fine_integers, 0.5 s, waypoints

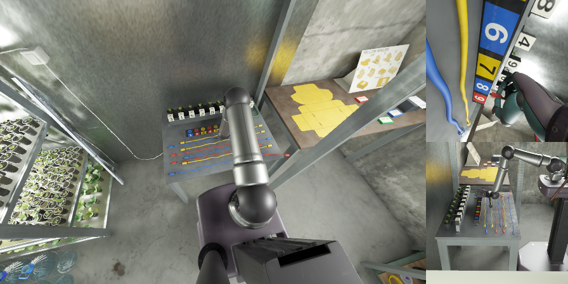R 628 -212 55, 11 -93 -34, 99 10 4, 0, tips 16 38 105, 18 60 107, 6 45 63, -10 43 56, -22 42 51. Base. Head -12 58. Camera 9 139 855, 52 -11 -85, -21 -98 0
62849,-21227,5454,13914,14902,-9247,0,1578,3829,10520,1825,5963,10737,623,4501,6290,-990,4325,5610,-2183,4151,5112,0,0,0,-2166,10128

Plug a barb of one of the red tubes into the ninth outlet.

62039,-21079,3391,13969,15015,-9233,0,2167,6255,8634,2420,3380,8839,621,4503,6282,-998,4343,5576,-2119,4071,5181,-6,4,1,-2165,10126
